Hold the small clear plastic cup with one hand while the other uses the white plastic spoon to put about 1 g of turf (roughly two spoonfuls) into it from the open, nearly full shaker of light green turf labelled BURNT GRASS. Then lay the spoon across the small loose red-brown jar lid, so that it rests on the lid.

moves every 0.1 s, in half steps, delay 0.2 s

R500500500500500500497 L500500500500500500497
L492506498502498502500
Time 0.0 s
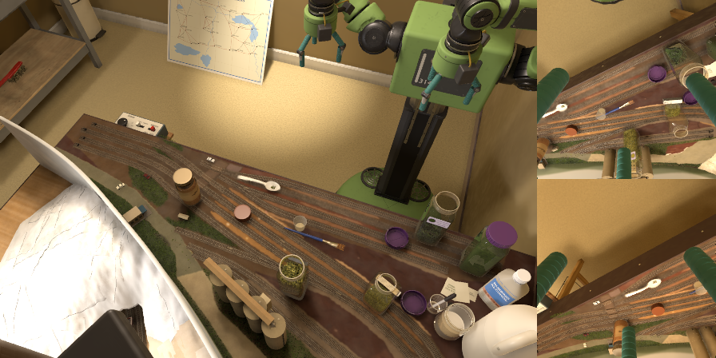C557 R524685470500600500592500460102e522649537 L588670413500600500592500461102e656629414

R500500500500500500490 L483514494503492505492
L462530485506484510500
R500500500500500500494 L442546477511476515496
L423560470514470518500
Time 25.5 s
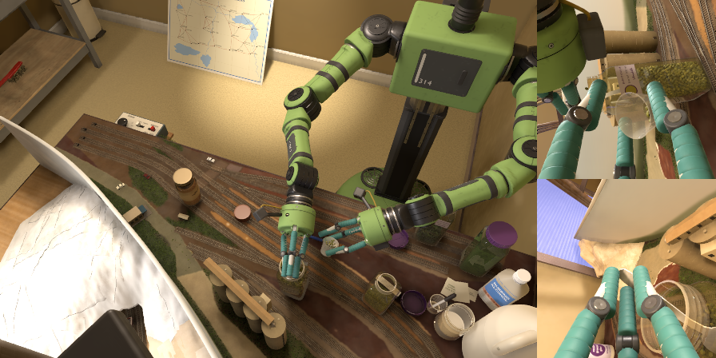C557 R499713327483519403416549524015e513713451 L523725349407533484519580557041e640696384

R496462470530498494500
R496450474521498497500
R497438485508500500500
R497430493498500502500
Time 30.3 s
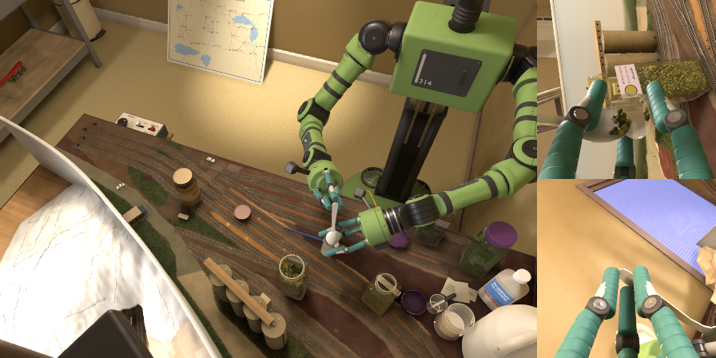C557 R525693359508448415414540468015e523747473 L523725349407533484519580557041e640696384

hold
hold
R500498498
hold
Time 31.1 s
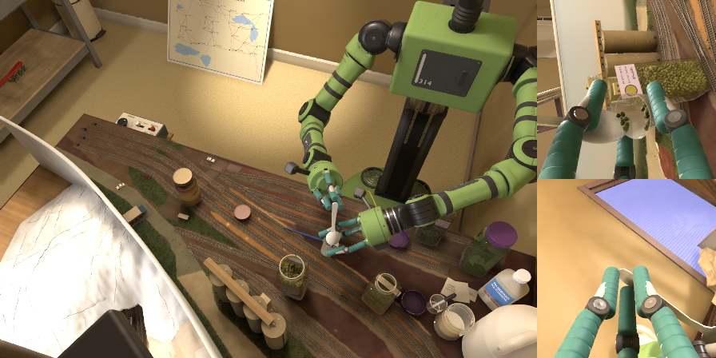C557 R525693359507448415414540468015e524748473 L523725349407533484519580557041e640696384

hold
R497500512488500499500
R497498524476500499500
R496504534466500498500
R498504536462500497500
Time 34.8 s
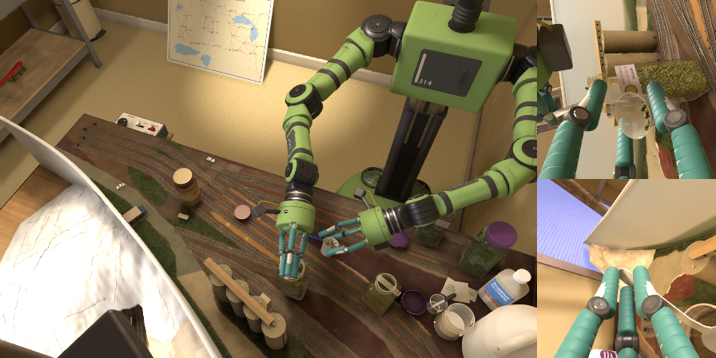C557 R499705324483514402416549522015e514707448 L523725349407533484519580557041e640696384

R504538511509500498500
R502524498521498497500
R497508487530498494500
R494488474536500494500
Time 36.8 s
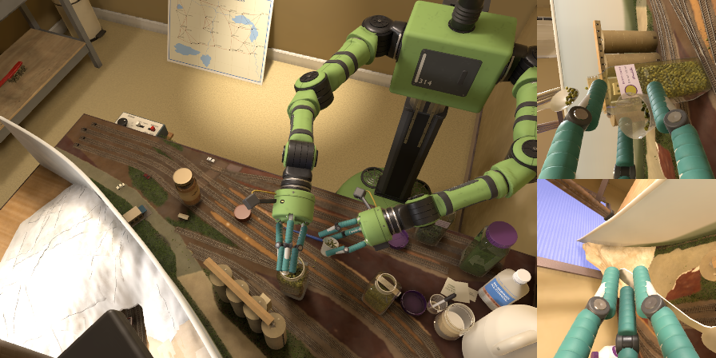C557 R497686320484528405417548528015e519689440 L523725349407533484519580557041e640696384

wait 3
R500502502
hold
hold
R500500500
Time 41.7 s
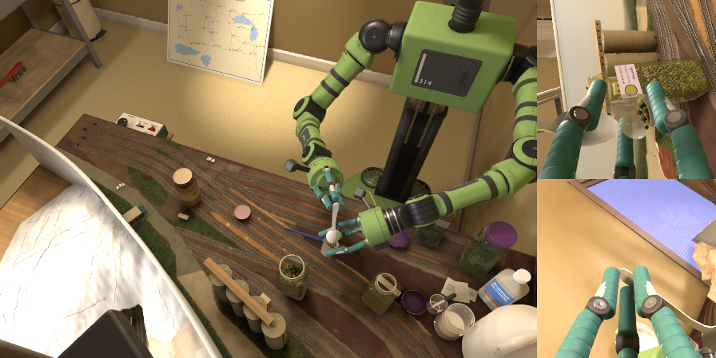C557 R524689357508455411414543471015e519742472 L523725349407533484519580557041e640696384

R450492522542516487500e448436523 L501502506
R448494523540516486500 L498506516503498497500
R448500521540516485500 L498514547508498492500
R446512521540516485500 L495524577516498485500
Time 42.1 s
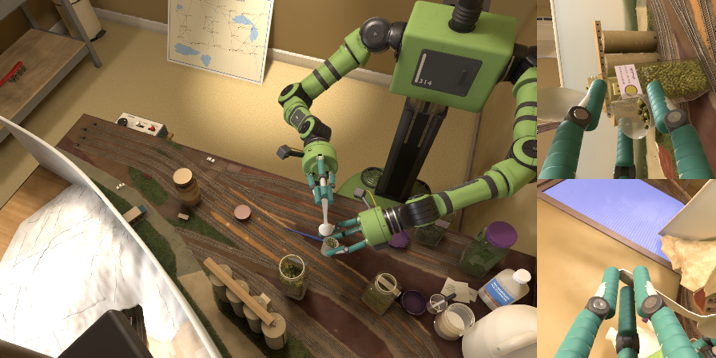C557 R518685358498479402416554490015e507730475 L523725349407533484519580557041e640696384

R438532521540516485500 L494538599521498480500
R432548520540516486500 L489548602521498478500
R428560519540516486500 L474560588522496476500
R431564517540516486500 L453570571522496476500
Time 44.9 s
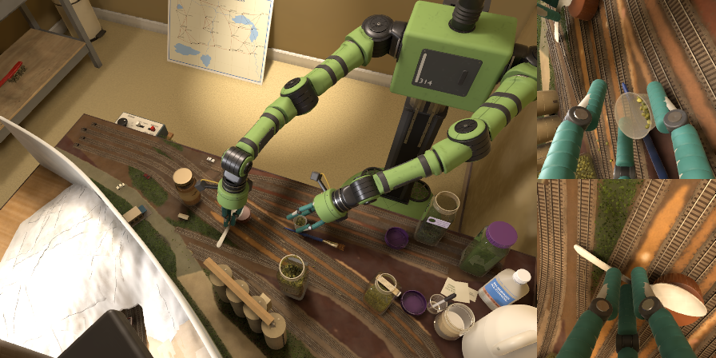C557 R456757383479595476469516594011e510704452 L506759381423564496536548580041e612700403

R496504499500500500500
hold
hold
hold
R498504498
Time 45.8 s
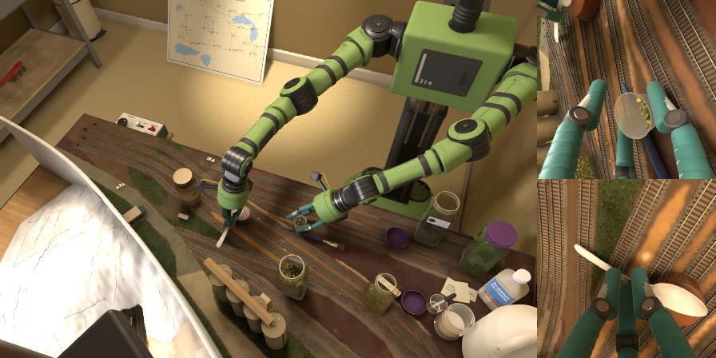C557 R456757382479595476469517594013e510705452 L506759381423564496536548580041e612700403

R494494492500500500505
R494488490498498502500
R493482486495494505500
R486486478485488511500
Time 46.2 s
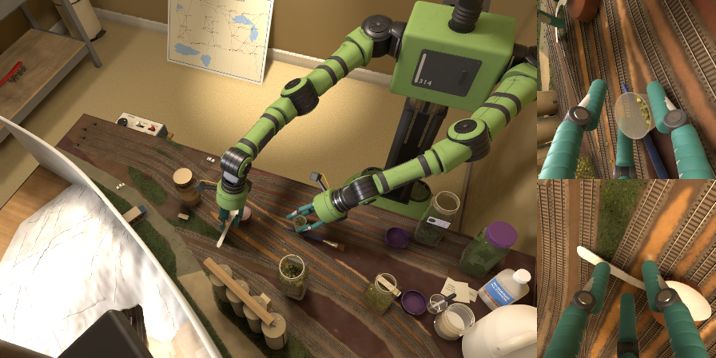C557 R455757382479595476469517594033e511703450 L505759381423564496536548580041e612700403

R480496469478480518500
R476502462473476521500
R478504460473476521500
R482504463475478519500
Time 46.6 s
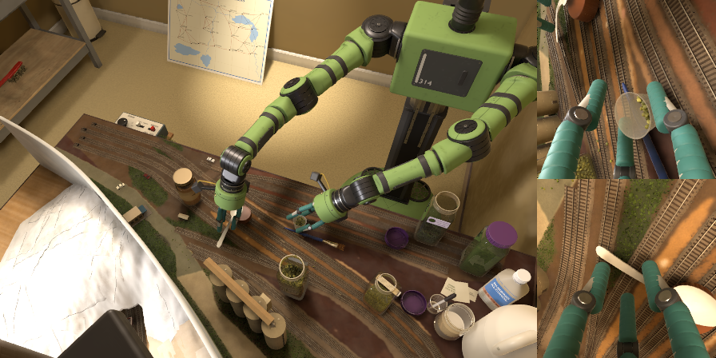C557 R453755378475591468462521590033e509705453 L506759381423564496536548580041e612700403

R486504472480482516500
R489502483488490510500
hold
hold
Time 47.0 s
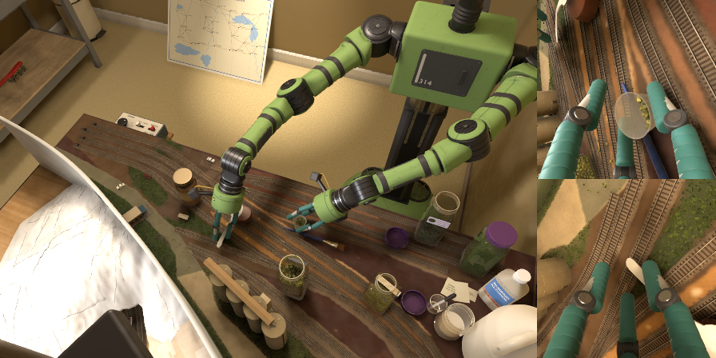C557 R450755372471582451447529580033e508710457 L505759381423564496536548580041e612700403

hold
R500512500500498500500
R498522500
R498530500502498498500
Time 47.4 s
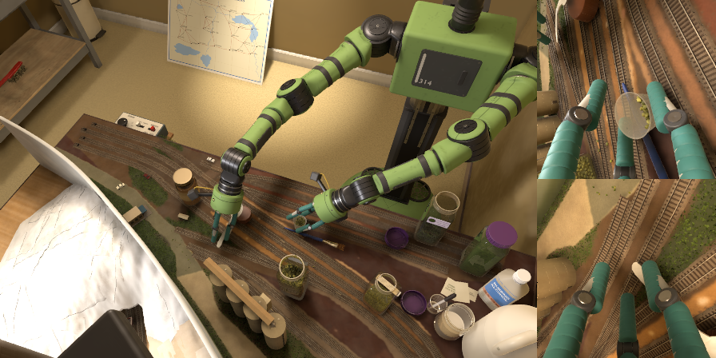C557 R449755371470580448445530578033e507710457 L505759381423564496536548580041e612700403

R500530500502498498490
R502522500
R501514504500500500482
R501508504
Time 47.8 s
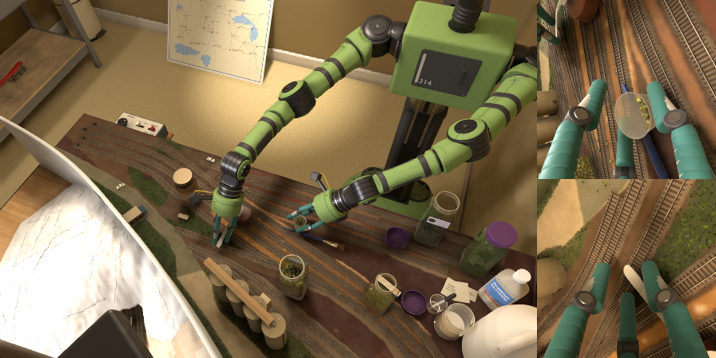C557 R449760371472581448444530577026e509711455 L505759381423564496536548580041e612700403

hold
hold
hold
R500504500500500500497
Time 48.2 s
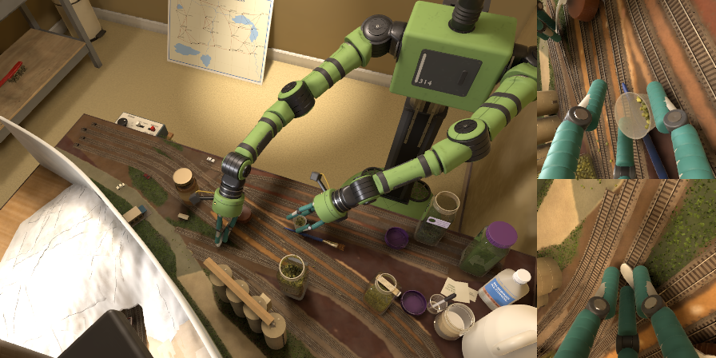C557 R450761372471580448444530577015e508712457 L506759381423564496536548580041e612700403

hold
hold
R500502500
R500498500
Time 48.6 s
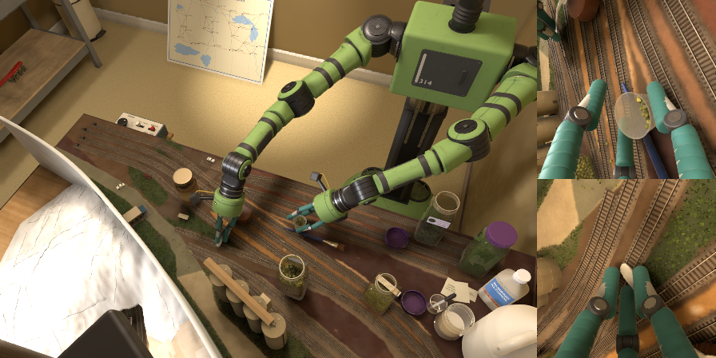C557 R450761372471580448444530577015e508712457 L506759381423564496536548580041e612700403

R503486505
R508472510498500502500
R518470522493502505500
R529476535488502508500
R537490543483502511500
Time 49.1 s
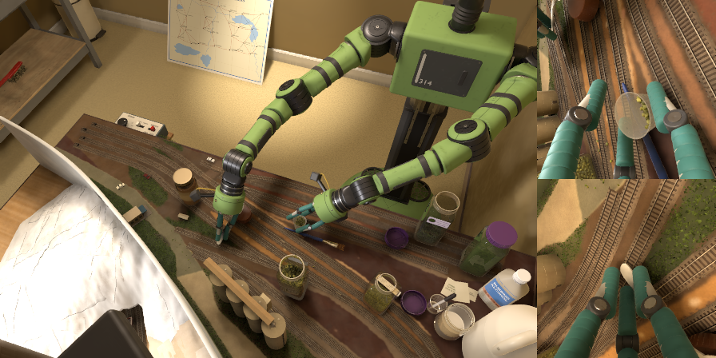C557 R451758373471580447444530577015e507713460 L505759381423564496536548580041e612700403

R539500546479502512500
R536510539481502512500
R528510529484500509500
R517508514488500506500
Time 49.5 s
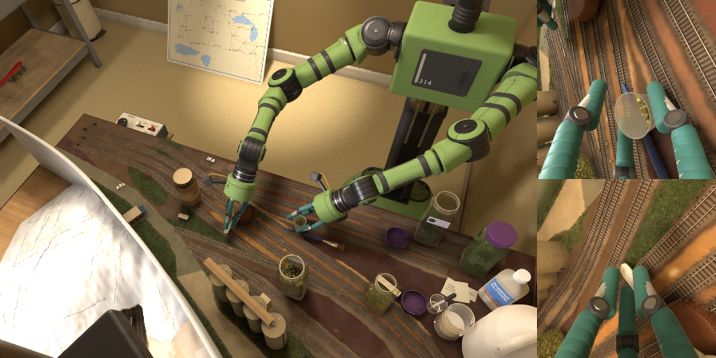C557 R457756381464572440443534575015e501719478 L505759381423564496536548580041e612700403

R507504506
hold
hold
R498502498
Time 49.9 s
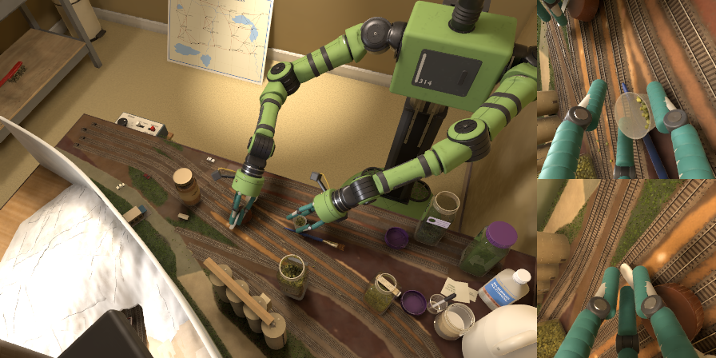C557 R460758384461566436442537573015e500721488 L506759381423564496536548580041e612700403

R497504495498500500500
R497508493 L498502500
R497508493496500499500 L497502497500500500508
R499508496 L496502499
R498504498498500500509 L496500499500500500515
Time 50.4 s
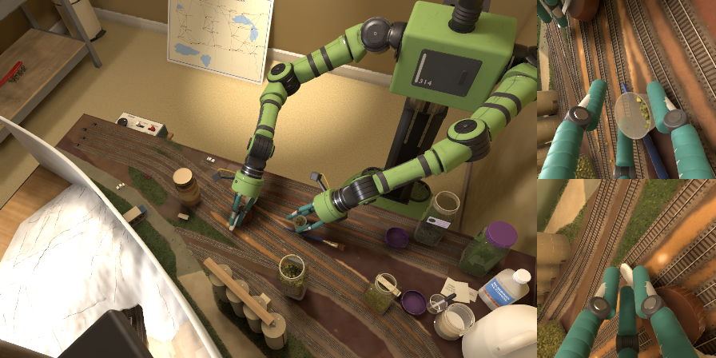C557 R460758383462566435442538572014e500721488 L505759381423564496536548580041e612700403

L496496499
R498498498500500500515 L498494500
L502486500
R498494498 L506474501
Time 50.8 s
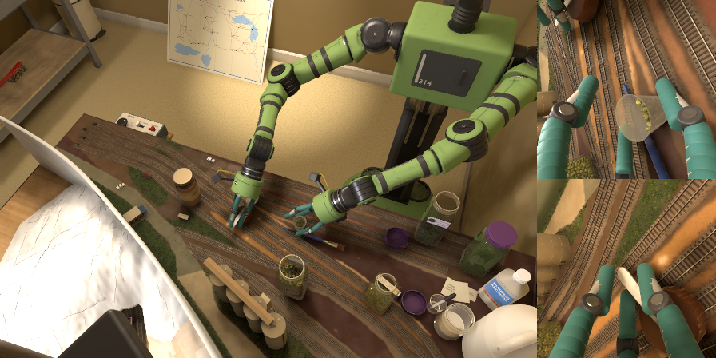C557 R460759383462565434442539572027e500722488 L505759381423564496537548580057e612700404

R500490498 L513458499
R500480498 L518442500
R502460502 L518418502
R503436507500500500512 L514400501
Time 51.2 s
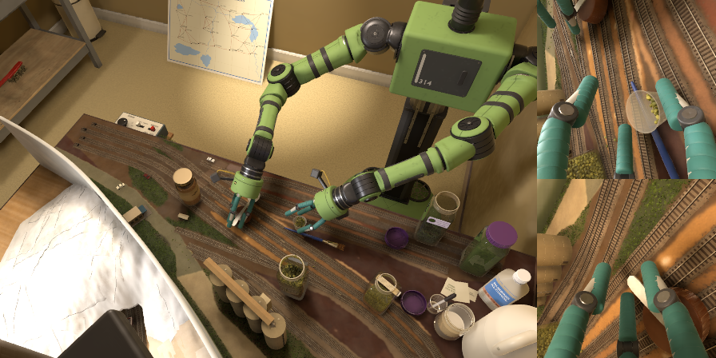C557 R459758382462565434442538572032e500722487 L506754381423564496536548580057e613696402

R505408513 L508392502
R508390520500500500517 L506400501
R509394523 L504432501
R508412518 L502464500
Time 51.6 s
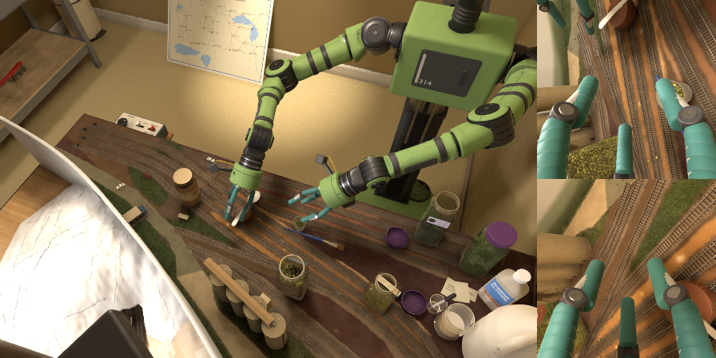C557 R460745384462565434442539572047e499718488 L508736381423564496536548580057e617682399

R504448511
R502478502
hold
hold
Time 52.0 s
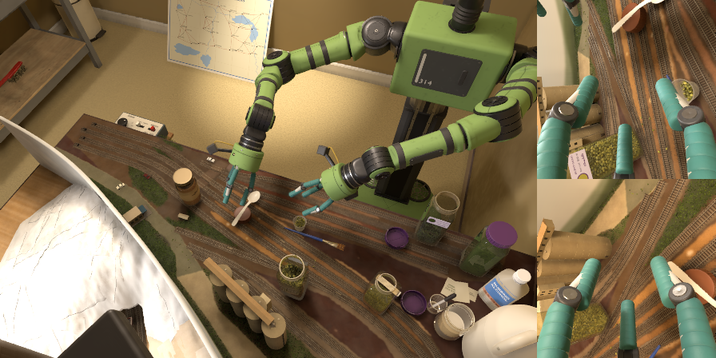C557 R462731387462565434442538572050e496712491 L509729382423564496537548580057e619676399

hold
R498512498507500495497
R495530493514500491491
R493554486526500485500
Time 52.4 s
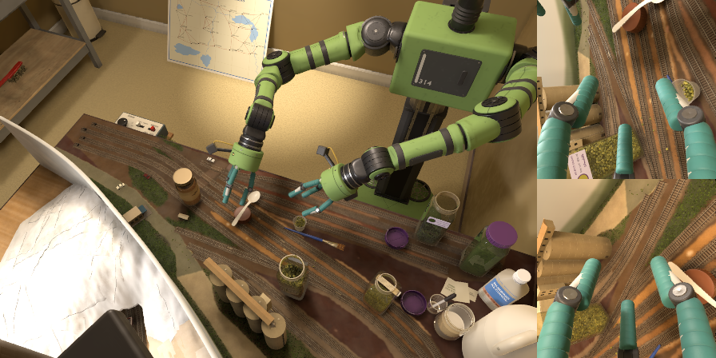C557 R461731387462565435442538572050e496711491 L509729381423564496537548580057e619676399

R491572484533500481495
R490578481537502480500
R491576484537502480500
R495560487530500484500
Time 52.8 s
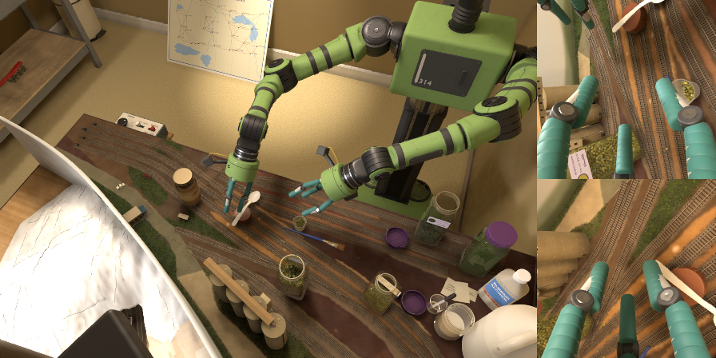C557 R460741385469578446446532578036e498712482 L509729381423564496536548580057e619676399

R498542491521500488500
R499522496
R498508500504502499497
hold
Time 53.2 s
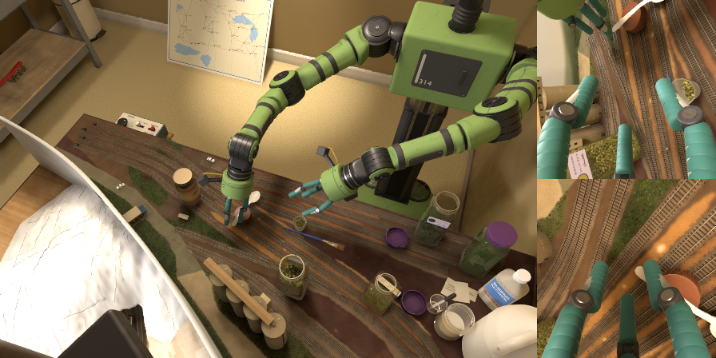C557 R459751382477589461449523583036e502711467 L509729381423564496536548580057e619676399

R500500502500500500500
hold
hold
hold
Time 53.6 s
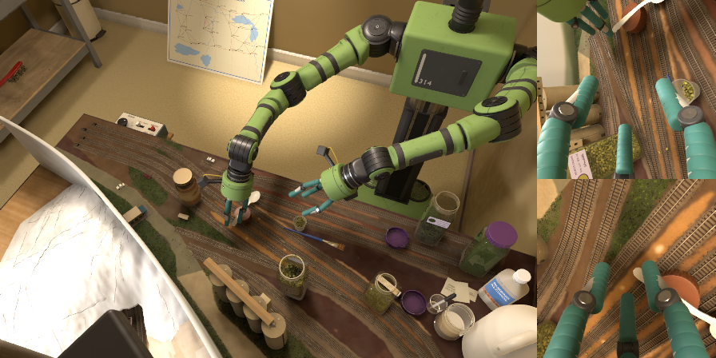C557 R459752382477590462449522583033e503710466 L509729381423564496537548580057e619676399

R498510500498500502500
R498522500495500503500
R498530502495502503500
R500528500495502503492
R502522502
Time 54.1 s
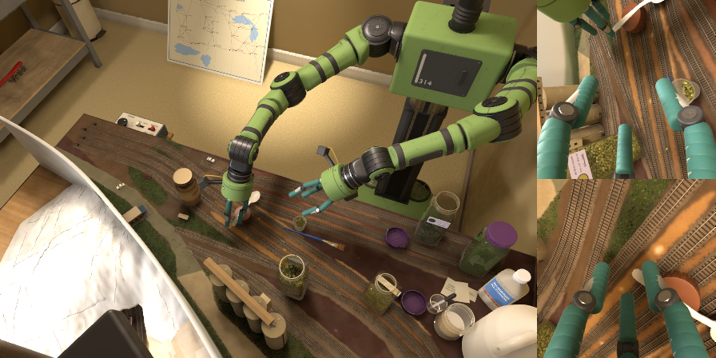C557 R459753382477589461449523583033e503712467 L509729381423564496537548580057e619676399

R502514502500500500483
R501506504
R502502502
hold
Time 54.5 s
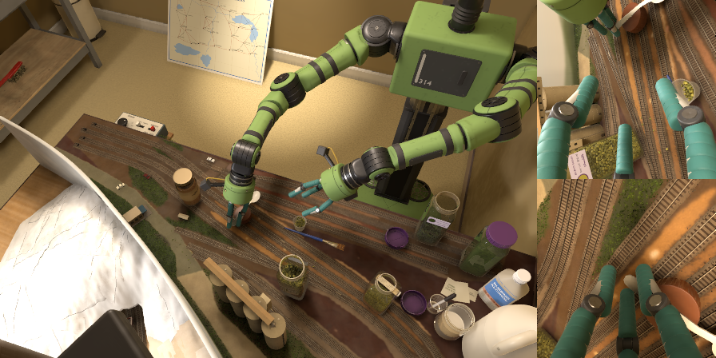C557 R459758383475588460449524583017e503714469 L509729381423564496537548580057e619676399

hold
hold
R500502500500500500496
hold
hold
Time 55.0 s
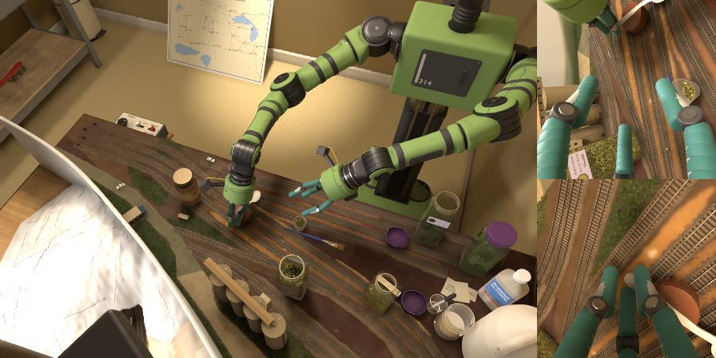C557 R459758383475588460449523583016e503714469 L509729381423564496537548580057e619676399

R500500500
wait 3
R500498500505500497500
R500498500507500495500
R499498496512500492500
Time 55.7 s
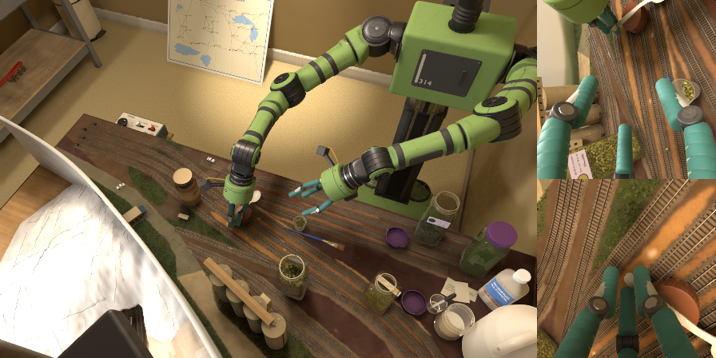C557 R459758383475588460449523583016e503714469 L509729381423564496537548580057e619676399

R496500489512500492500
R494502482512500492500
R494504480509500496500
R494506482507500497500
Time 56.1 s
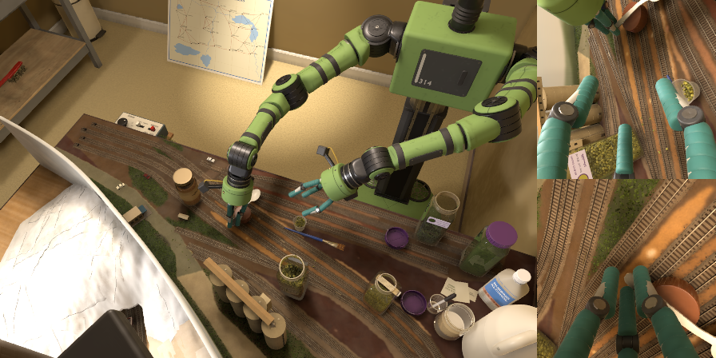C557 R459758382479591465450521584016e505712463 L509729382423564496537548580057e619676399

R495504487504500499500
hold
hold
hold
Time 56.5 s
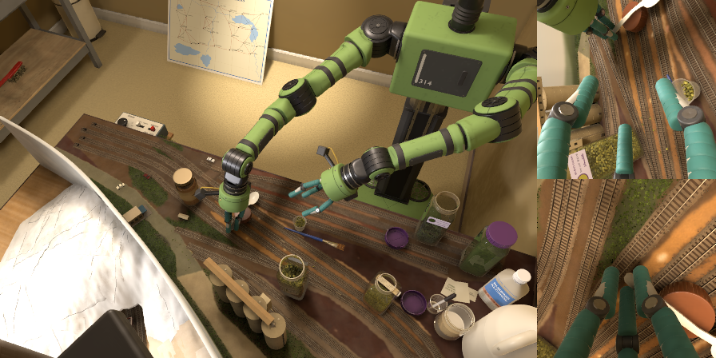C557 R457759379482594470450518585016e510706453 L509729381423564496537548580057e619676399

hold
hold
R502502500
hold
R500502500498500502509
